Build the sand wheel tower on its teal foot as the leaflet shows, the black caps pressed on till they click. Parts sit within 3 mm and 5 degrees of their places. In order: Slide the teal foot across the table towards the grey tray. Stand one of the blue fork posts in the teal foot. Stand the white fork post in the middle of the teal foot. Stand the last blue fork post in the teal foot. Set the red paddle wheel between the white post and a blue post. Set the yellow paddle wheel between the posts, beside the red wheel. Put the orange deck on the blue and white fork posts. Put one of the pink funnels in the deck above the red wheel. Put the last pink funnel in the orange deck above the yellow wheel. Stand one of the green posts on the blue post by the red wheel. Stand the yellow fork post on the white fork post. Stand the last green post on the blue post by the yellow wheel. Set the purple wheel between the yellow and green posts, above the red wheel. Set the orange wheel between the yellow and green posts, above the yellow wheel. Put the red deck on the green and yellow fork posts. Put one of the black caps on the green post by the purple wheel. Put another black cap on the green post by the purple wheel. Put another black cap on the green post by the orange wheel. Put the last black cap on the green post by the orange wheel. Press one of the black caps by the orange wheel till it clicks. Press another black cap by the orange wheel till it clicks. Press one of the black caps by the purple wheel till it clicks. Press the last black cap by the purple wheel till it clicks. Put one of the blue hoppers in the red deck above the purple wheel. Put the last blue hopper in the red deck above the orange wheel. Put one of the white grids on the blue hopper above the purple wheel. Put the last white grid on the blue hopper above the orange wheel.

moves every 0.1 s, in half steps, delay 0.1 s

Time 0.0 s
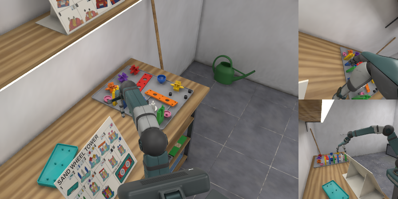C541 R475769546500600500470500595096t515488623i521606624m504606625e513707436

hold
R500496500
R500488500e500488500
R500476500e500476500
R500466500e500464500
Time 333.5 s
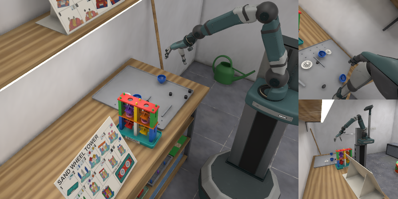C541 R548756637500600500412500548096t515487623i521606624m504606625e641657591

R500542504t500512501i500484501m500488500
R499566507m500488500
R497584508500502500500t500514500i500488500m500488500
R497596508t500512500i500488500m500488500
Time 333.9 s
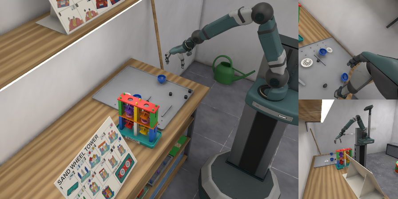C541 R548766638501600500412501548079t515499624i521591625m504595625e637659593

R497602510t500513500i500487500m500488500
R497602510t500514500i500488500m500488500
R497602510501502502500t500512500i500489500m500488500
R497598510t500510500i500495500m500488500
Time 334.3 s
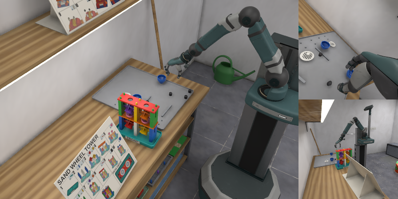C541 R547791640500600500413500549046t515516624i521575625m504578625e623670602

R497596508t500503500i500495500m500495500
R498588505t500502500m500496500
R500578504t500503500
R502558504t500501500i500499500
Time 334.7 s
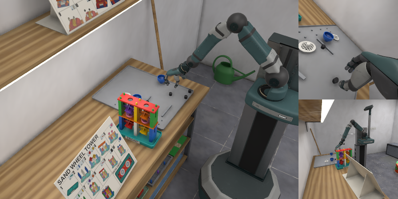C541 R546808642500600500413500550036t515520624i521571625m504572625e615679607

R501540502t500506499i500495499m500497499
R500520500t500502500i500499500m500499500
R500510500500500500500t500506499i500497499m500498499
Rt500499501i500503501m500501501
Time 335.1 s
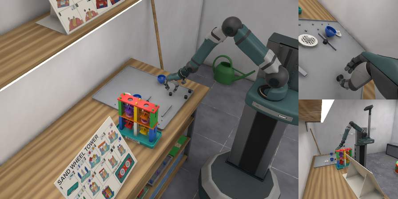C541 R546815642500600500413500550029t515524624i521568625m504569625e611686609

hold
hold
Rt500499500i500501500
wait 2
R499514498
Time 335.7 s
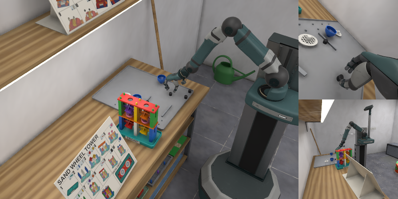C541 R546816642500600500413500550032t515523625i521570626m504570626e611686609

R499528498
R500534500
R500530500
R500518500
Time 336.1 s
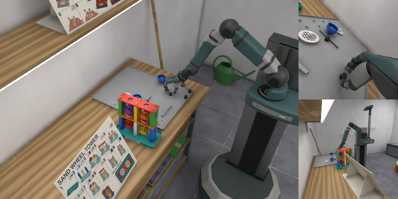C541 R546821642500600500413500550032t515523625i521570626m504570626e609689610

hold
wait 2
Rt500506500i500494500m500494500
hold
Ri500494500m500494500
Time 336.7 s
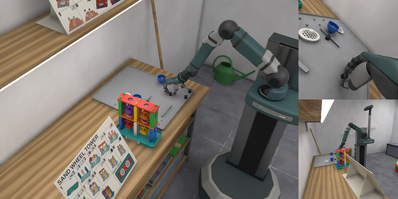C541 R546823642500600500413500550027t515526625i521568626m504568626e608691611

Rt500505500i500494500m500494500
Rt500504500i500494500m500494500
Rt500504500i500494500m500494500
Rt500501499i500497499m500498499
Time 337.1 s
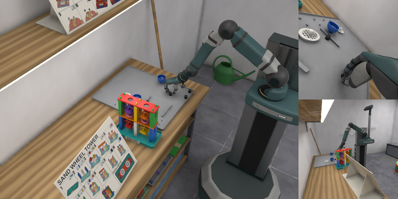C541 R546823642500600500413500550016t515531625i521562626m504561626e608691611

Rt500505499i500497499
Rt501510497i499495498m500498498
Rt501513497i499494498m500497499
R499490498t501511497
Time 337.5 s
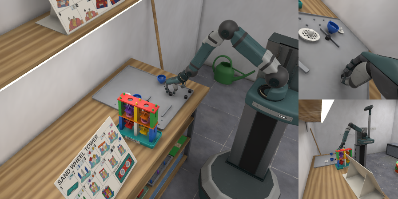C541 R546823642500600500413500550014t515531625i521560626m504560625e608691611

R497470497t501507498i500495498
R483450490500498500500
R463442478500494500500
R445438466500490500500t500507498
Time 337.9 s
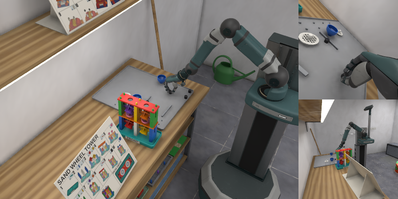C541 R544815640500600500413500549013t515532624i521560625m504560626e610686608

R434436456500488500500
R429436449498486501500
R430436444498486501500
R431436442498486501500
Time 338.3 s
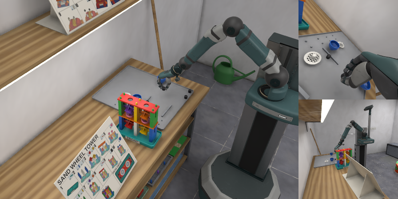C541 R530802631500600499409500540013t515531624i522559625m504560626e610681600

R433438441498486501500
R434438439498486501500
R435438436498486501500
R438438433498486501500
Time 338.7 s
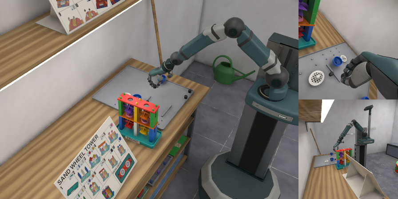C541 R516789619500600499405500531013t515531624i522559625m504560626e609679593

R439438430498488501500
R443440428498488501500
R444440428501486502500
R446440425501486502500
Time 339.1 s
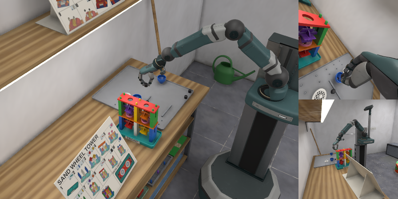C541 R504776605500600498402500522013t515531624i522559625m504560626e607679587

R447440422498488501500
R450442421498488501500
R452442420498488501500
R455444421500488500500
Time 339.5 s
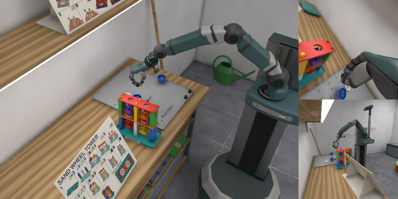C541 R492763589500600498401500513013t515531624i522559625m504560626e604682581

R459446422500488500500
R468456431498490501500
R477466449498494501500
R485480469500496500500
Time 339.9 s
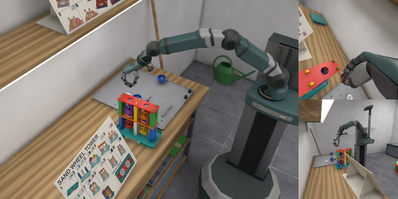C541 R485753575500600498400500505013t515531624i522559625m504560626e601686576

R494492485
hold
R500498500499500503500
R500498500
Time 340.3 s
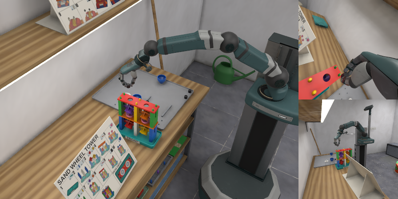C541 R483751571501600498400501503013t515531624i522559625m504560626e600688575

R500500500500500500500
R496502500502498499500
R486506497504494498500
R477514496507490497500
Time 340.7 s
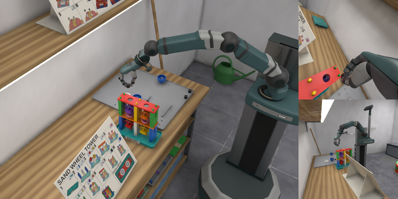C541 R483751571500600498400500502013t515531624i522559625m504560626e599689575

R472528496509488496500
R475534497507490497500
R487530499
R497520499
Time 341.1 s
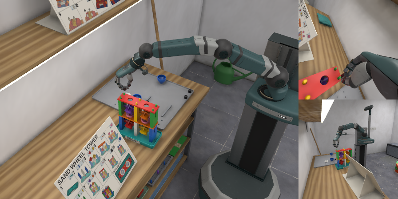C541 R478757571503600503400503495013t515531624i522559625m504560626e593699574

R502510499
R500504500
hold
hold
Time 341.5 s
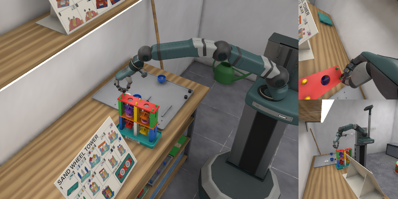C541 R477759570502600503400502495013t515531624i522559625m504560626e593700574

hold
R502500499500498500500
R504502498
R502504499
R500506500500500500500
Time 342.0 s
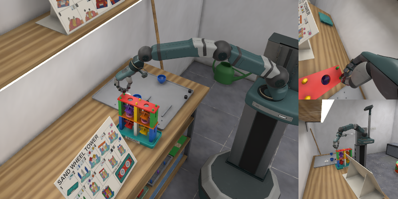C541 R478759570502600504400502494013t515531624i522559625m504560626e594699574

R500510500
R500514500
R502516499
R500516500
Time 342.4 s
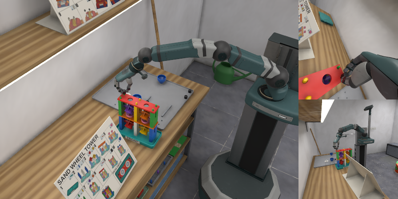C541 R478762570502600504400503494013t515531624i522559625m504560626e593700574

R500510500
Rt501508498i499496499
hold
hold
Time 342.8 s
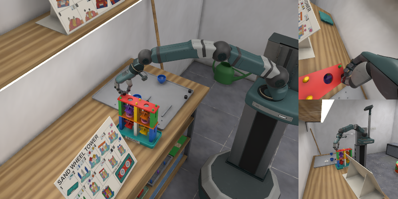C541 R478763570502600504400502494013t515532624i521560625m504560626e593700574

Rt501504499i500498499m500499499
Rt499500500i501500500m500499500
Rt500498500i500502500m500502500
Rt500496500i500503500m500504500
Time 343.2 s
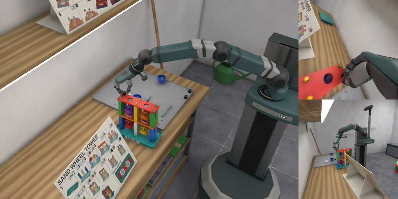C541 R478763570502600504400502494016t515530624i522561625m504561626e593700574

hold
Rt500499500i500503500m500504500
Rm500502500
Rt500501500
R500490500
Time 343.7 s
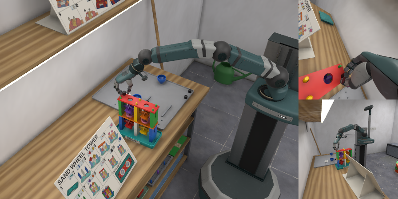C541 R478763570502600504400503494022t515528624i521565625m504565626e593700574

R500470500
R504458505
R510458513500502500500
R524470531500504500500
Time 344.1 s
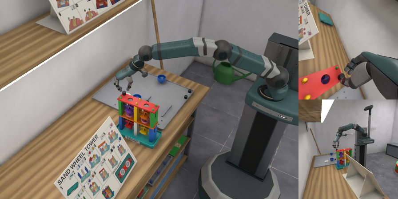C541 R478757571502600504400502495022t515529624i521565625m504565626e594698574

R540484555500508500500
R557494572499512498500
R565498579499514498500
R570500582499514498500
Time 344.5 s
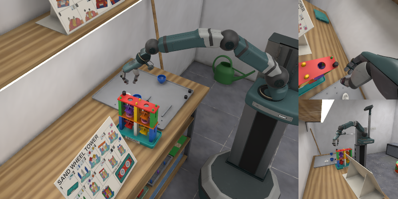C541 R488754583503600503400503502022t515529624i521565625m504565626e601687578

R574500580501514497500
R577500577501514497500
R578500574501514497500
R582500572499514498500
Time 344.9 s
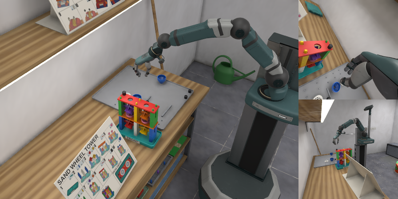C541 R503754599504600503401503512022t515529624i521565625m504565626e612674584

R584498569499514498500
R587498566499514498500
R589500563501514497500
R590500561498516496500
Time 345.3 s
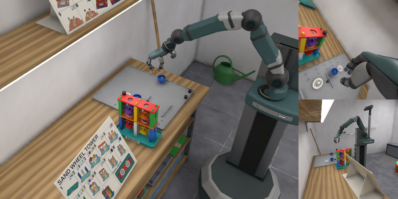C541 R521754613504600502403504522022t515529624i521565625m504565626e624665587

R593500557498516496500
R597500553499516498500
R600500548499516498500
R600500543499516498500
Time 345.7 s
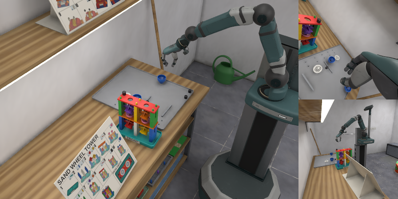C541 R541754624506600501406505534022t515529624i521565625m504565626e637658588

R601500541499516498500
R601500534498516496500
R598498529498514496500
R585498523499512498500
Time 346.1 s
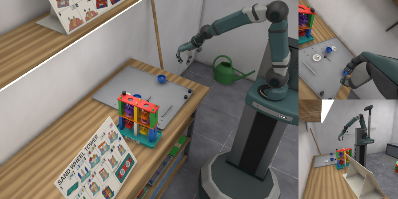C541 R562754631507600500411506545022t515529624i521565625m504565626e650653586

R563500517499510498500
R539500510499506498500
R516500507
hold
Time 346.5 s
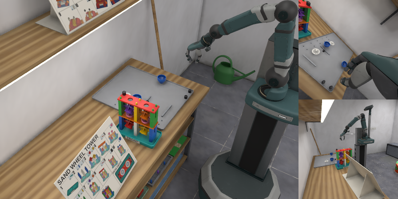C541 R574754633507600499414507550022t515529624i521565625m504565626e659651582

R501500502
hold
R500510500t500495500i500506500m500505500
R499530503
R497556503498502501500
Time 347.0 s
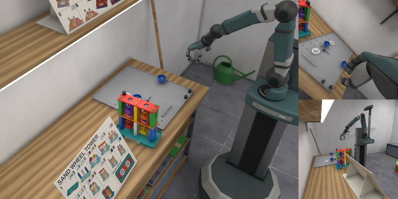C541 R574756634508600499414507550026t515527624i521568625m504568626e657651584

R495580504498504501500t500498500
R496594506
R496602506498504501500
R496604506
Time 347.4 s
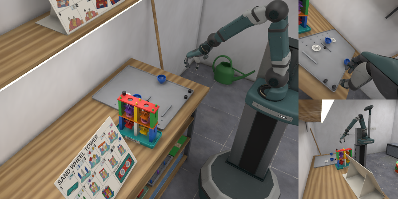C541 R573770635508600498415507552032t515524624i521571625m504570626e649654589

R496604506499504503500
R496602506
R498602505499502503500
R497594503499502503500
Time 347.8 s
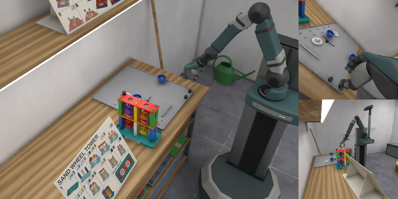C541 R572792636507600497416508554032t515524624i521571625m504570626e634663599

R497586503498502501500
R499570503500502500500
R499552503
R500530500
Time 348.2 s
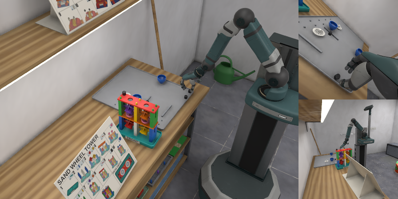C541 R572811636506600496417508555032t515524624i521571625m504570626e621674608

R502514499
R500506500
hold
hold
